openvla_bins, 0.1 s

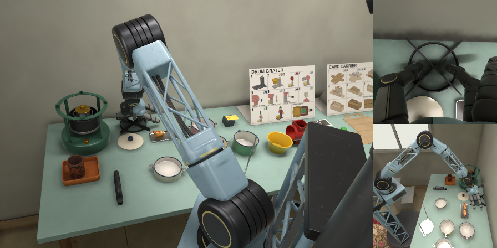R -267 -23 1457, -15 44 88, 97 -13 22, 52, tips 0 -39 176, 30 121 160, 0 35 178, -30 119 162. Base. Camera 1695, 10 -79 -60

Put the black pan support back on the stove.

128 129 129 128 128 128 71 128 129 128 128 128 128 128 127 128 128 128 128 128 128 128
